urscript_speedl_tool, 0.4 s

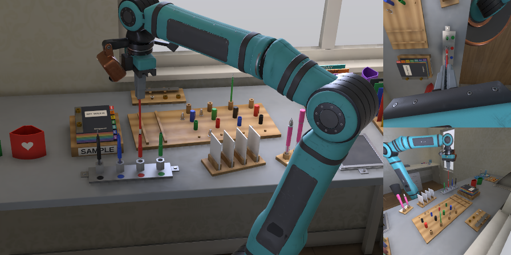R -108 797 1462, -1 100 0, 40 0 -92, 2. Camera 1047, 2 52 85, 100 -3 0

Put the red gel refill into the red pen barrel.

speedl(in_tool([0.001, -0.001, 0.011, 0.00, 0.00, 0.00]), a=5)
rq_move(254)
